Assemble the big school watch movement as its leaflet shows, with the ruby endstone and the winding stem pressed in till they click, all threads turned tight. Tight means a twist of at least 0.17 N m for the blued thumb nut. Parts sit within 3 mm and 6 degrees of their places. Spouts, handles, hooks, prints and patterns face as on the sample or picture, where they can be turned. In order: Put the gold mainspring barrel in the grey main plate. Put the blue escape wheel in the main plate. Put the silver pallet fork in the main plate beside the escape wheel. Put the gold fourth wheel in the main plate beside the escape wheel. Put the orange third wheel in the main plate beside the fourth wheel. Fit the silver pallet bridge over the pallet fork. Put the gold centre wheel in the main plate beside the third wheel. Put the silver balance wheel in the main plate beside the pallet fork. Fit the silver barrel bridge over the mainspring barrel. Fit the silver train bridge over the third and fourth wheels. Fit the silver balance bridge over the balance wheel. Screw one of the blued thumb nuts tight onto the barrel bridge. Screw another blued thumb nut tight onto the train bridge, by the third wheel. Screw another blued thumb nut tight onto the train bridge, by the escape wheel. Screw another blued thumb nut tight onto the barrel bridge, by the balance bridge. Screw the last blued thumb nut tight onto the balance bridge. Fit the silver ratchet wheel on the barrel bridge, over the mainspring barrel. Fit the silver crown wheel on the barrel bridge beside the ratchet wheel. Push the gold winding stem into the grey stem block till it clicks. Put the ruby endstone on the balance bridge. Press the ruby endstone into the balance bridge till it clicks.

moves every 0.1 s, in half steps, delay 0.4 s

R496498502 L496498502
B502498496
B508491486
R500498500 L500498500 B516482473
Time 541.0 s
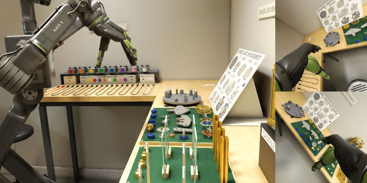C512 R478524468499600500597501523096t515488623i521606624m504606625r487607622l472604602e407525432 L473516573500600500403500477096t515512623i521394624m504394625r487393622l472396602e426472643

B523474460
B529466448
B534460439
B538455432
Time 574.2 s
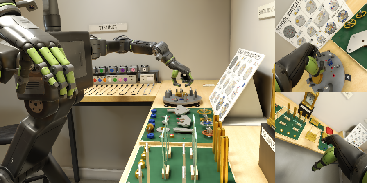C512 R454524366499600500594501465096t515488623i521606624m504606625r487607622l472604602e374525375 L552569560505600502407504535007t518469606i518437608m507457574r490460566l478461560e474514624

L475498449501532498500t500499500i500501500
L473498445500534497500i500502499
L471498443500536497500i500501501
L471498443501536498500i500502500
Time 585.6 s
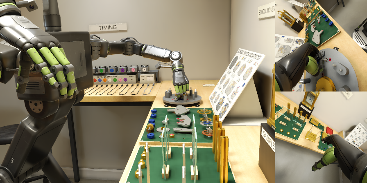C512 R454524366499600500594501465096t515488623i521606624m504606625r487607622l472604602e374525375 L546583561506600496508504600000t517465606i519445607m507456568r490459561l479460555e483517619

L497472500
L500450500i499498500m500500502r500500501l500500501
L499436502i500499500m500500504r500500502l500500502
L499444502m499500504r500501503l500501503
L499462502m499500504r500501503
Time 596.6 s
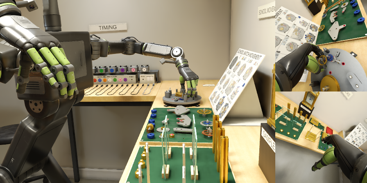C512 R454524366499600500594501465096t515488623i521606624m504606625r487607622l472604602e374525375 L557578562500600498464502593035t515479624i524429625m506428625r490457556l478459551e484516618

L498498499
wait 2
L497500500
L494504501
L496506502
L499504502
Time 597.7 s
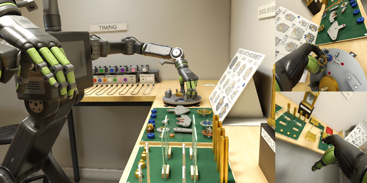C512 R454524366499600500594501465096t515488623i521606624m504606625r487607622l472604602e374525375 L556579561500600498464502593035t515479624i524429625m506428625r490457556l478459551e484517618

L499498502
hold
hold
L499504502
L499506502
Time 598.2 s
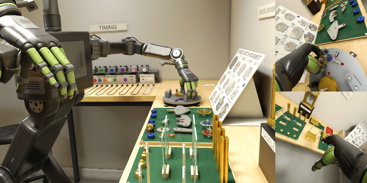C512 R454524366499600500594501465096t515488623i521606624m504606625r487607622l472604602e374525375 L556580561500600498464502593035t515479624i524429625m506428625r490457556l478459551e484517618

L497504500
hold
hold
hold
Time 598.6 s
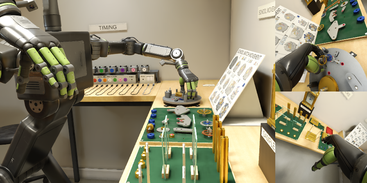C512 R454524366499600500594501465096t515488623i521606624m504606625r487607622l472604602e374525375 L556581561500600498464502593035t515479624i524429625m506428625r490457556l478459551e484517618

Lt500496500i499502500m500502500
Lt500501500i500501500m500501500
Lt500502500i500498500m500498500
Lt500503500i500497500m500497500
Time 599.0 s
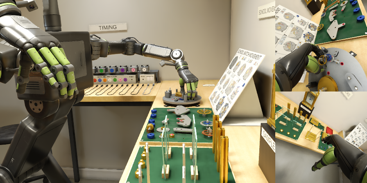C512 R454524366499600500594501465096t515488623i521606624m504606625r487607622l472604602e374525375 L556581561500600498464502593035t515479624i524429625m506428625r490457556l478459551e484517618

hold
Lt500501500
Li500498500m500498500r500501502l500501503
L500498500
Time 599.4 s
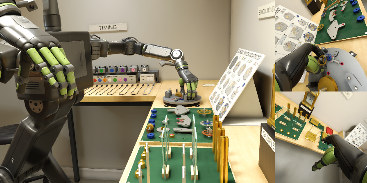C512 R454524366499600500594501465096t515488623i521606624m504606625r487607622l472604602e374525375 L556581561500600498464502593038t515481624i524428625m506427626r490457556l478459551e484517618

L500492500l500501504
L500480500r500503504l501501504
L500460500r500502506l501501504
L500438500t500501500l501501503
L497436500r500499503l500500502
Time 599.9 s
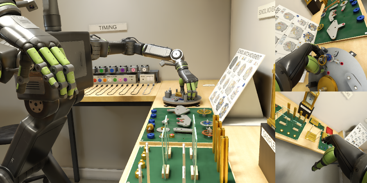C512 R454524366499600500594501465096t515488623i521606624m504606625r487607622l472604602e374525375 L556581561500600498464502593043t515482624i524424625m506424626r490458558l478459554e484517618

L497452500r500500502
L499472502r500500502l500500501
L500488500
hold
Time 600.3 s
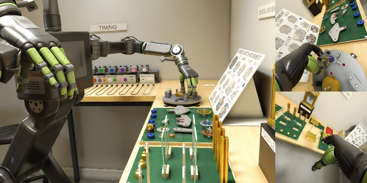C512 R454524366499600500594501465096t515488623i521606624m504606625r487607622l472604602e374525375 L556571561500600498464502593044t515482624i524424625m506423626r490460563l479461558e483515619

hold
hold
L498498477500496500500t500505500i500495500m500495500
L498496455500494500500
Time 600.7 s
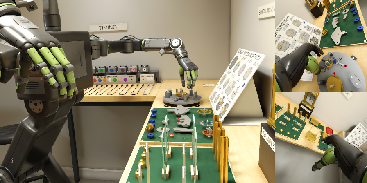C512 R454524366499600500594501465096t515488623i521606624m504606625r487607622l472604602e374525375 L556566561500600498464502593044t515483624i524424625m506423626r490460565l479461559e483515619

L496496438500492500500
L495496429500490500500e523494488
L497494415500490500500e533494478
L497494402500488500500e542496470
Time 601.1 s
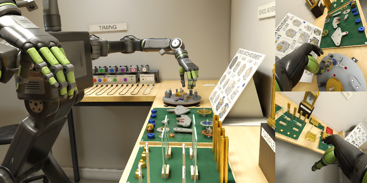C512 R454524366499600500594501465096t515488623i521606624m504606625r487607622l472604602e374525375 L556566558500600498462502593049t515485624i524422625m506421626r490460566l479461559e483515619

L493496397500488500500e547496464
L495494395498488499500
L496496397500486500500
L496498397500486500500
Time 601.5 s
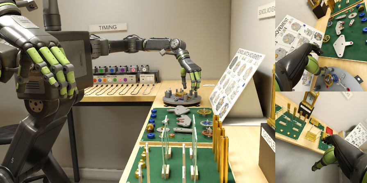C512 R454524366499600500594501465096t515488623i521606624m504606625r487607622l472604602e374525375 L556566541500600498456502590054t515487624i524419625m506418626r490460566l479461559e489514615

L493498397500488500500
L493500397500486500500
L495500398500486500500e549490421
L495502398498486499500
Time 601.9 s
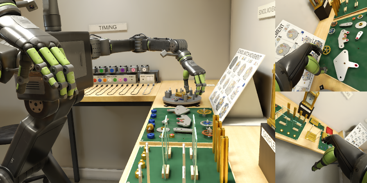C512 R454524366499600500594501465096t515488623i521606624m504606625r487607622l472604602e374525375 L555565518501600498447502585054t515487624i524419625m506418626r490460566l479461559e500514605

L495502398498486499500
L494504400500488500500
L495506398500488500500
L497508399500486500500e522500400
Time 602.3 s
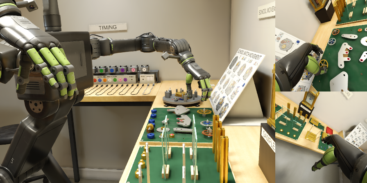C512 R454525366499600500594501465096t515488623i521606624m504606625r487607622l472604602e374525375 L554566492501600499438502578054t515487624i524419625m506418626r490460566l479461559e514512585

L495508401498486499500e516500395
L495508401498488499500e508504398
L495512414498490499500
L497512431500490500500
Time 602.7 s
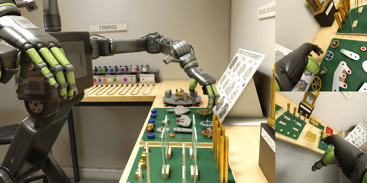C512 R454524366499600500594501465096t515488623i521606624m504606625r487607622l472604602e374525375 L554567472501600499431501573054t515488624i524419625m506418626r490460566l479461559e519513569

L497518459
L497520485498498499500
L499512502
hold
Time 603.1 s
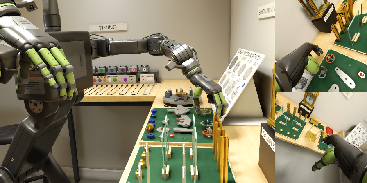C512 R454525365499600500594501465096t515488623i521606624m504606625r487607622l472604602e374525375 L553570451501600499425501566054t515488624i524419625m506418626r490460566l479461559e521514547

L500498503
hold
L499500502
L499510504
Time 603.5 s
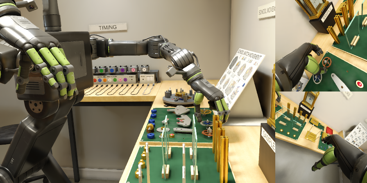C512 R454524366499600500594501465096t515488623i521606624m504606625r487607622l472604602e374525375 L553574448501600498424502565054t515488624i524419625m506418626r490460566l479461559e521517541

L499522504501500498500
L499532504
L499536502
L499530502
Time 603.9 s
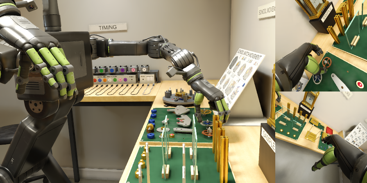C512 R454524366499600500594501465096t515488623i521606624m504606625r487607622l472604602e374525375 L553574447501600498424502565054t515488624i524419625m506418626r490460566l479461559e521517541

L499518502
Le499500494
hold
L500496503
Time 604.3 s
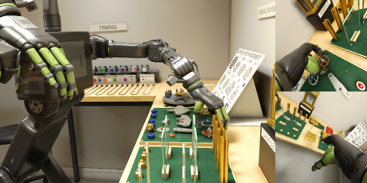C512 R454524366499600500594501465096t515488623i521606624m504606625r487607622l472604602e374525375 L553581447501600499424502565054t515488624i524419625m506418626r490460566l479461559e520520540

hold
hold
hold
L497498503
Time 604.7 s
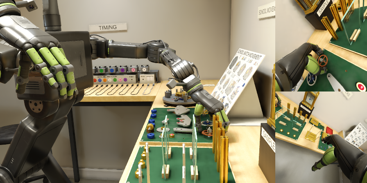C512 R454524366499600500594501465096t515488623i521606624m504606625r487607622l472604602e374525375 L553583447502600499424502565054t515488624i524419625m506418626r490460566l479461559e520521540

hold
L499498504
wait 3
Lt500494500i500505500m500505500
hold
Lt500494500i500505500m500506500
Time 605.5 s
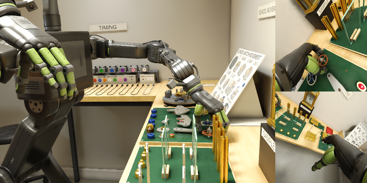C512 R454524366499600500594501465096t515488623i521606624m504606625r487607622l472604602e374525375 L553583448502600499424502565054t515488624i524419625m506418626r490460566l479461559e520521540

Lt500496500i500505500m500506500
Lt500501500i499500500m500506500
Lt500499500i499501500m500501499
Lt501493500i499502500m500501499r500500499l500500499
Lt501489499i500504500m500502499r500500497l501500497
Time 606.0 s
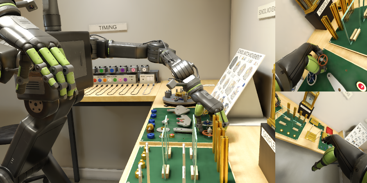C512 R454524366499600500594501465096t515488623i521606624m504606625r487607622l472604602e374525375 L553583448502600499424502565043t515483624i524424625m506425626r490460566l479461559e520521540

Lt501491499i500504499
Lt500491499i500506499m500505499r500500497
L497496503m500506499r500500497l501500498
L497490503l500500498
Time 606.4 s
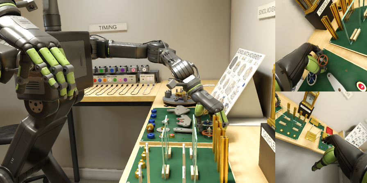C512 R454524366499600500594501465096t515488623i521606624m504606625r487607622l472604602e374525375 L553583448502600499424502565042t515482625i523424626m506425625r490460564l479461558e520521540

L499484502m500505499r500500497l500500498
L499480502t501490498m500504499r500500497l500500498
L499480502
L500480503r500499498l500499498
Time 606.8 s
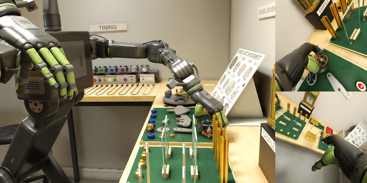C512 R454525366499600500594501465096t515488623i521606624m504606625r487607622l472604602e374525375 L553583448502600499424502565041t515482625i524425625m506426625r490460561l479461556e520521540

L499484504
hold
Lr499499499l500499499
hold
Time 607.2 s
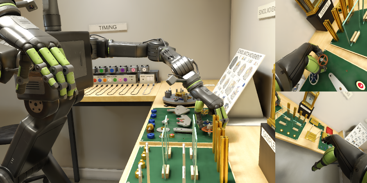C512 R454524366499600500594501465096t515488623i521606624m504606625r487607622l472604602e374525375 L553579448502600499424502565041t515482624i524426625m506426626r491460558l479460553e520519540

hold
L500480503r500498499l500499499
L498462509
L499452533500498500500
L502454561e506470553
L503464585500496500500e502472574
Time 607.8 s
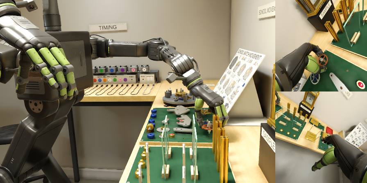C512 R454525366499600500594501465096t515488623i521606624m504606625r487607622l472604602e374525375 L553578448502600499424502565041t515482624i524426625m506426626r490459557l478459552e521518541

L505476599500496500500
L504486606500496500500
L505484605500496500500
L504484603500494500500
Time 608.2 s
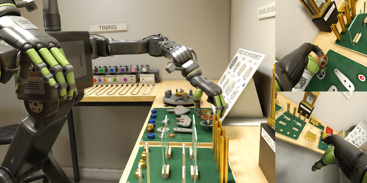C512 R454525365499600500594501465096t515488623i521606624m504606625r487607622l472604602e374525375 L553570454502600499423502564041t515482624i524426625m506426626r490457556l478458551e521514548

L505484605e474490587
L504488606502496501500e467490589
L504490606500496503500e461496587
L504492606499494502500e455498584
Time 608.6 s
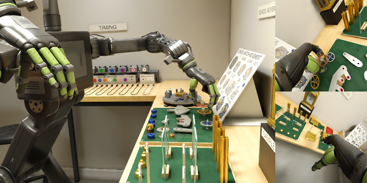C512 R454524366499600500594501465096t515488623i521606624m504606625r487607622l472604602e374525375 L555565479503600499421503561041t515482624i524426625m506426626r490457556l478458551e518512573

L505492605500494500500
L504494606
L505494605500496500500
L505498605500494500500
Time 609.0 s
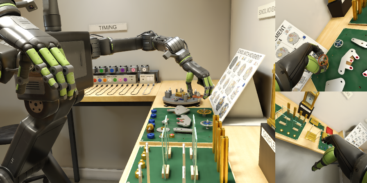C512 R454525366499600500594501465096t515488623i521606624m504606625r487607622l472604602e374525375 L556563499502600499419502559041t515482624i524426625m506426626r490457556l478458551e512511588

L504500606500494500500
L504502606500496500500
L504502606502496501500
L505502605502494501500
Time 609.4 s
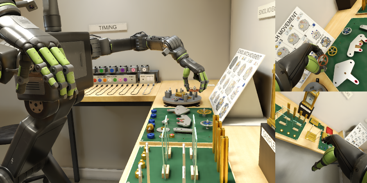C512 R454524366499600500594501465096t515488623i521606624m504606625r487607622l472604602e374525375 L557562525502600499417502555041t515482624i524426625m506426626r490457556l478458551e497512608

L504504603500494500500
L504510596500496500500
L504518583500496500500
L503540557
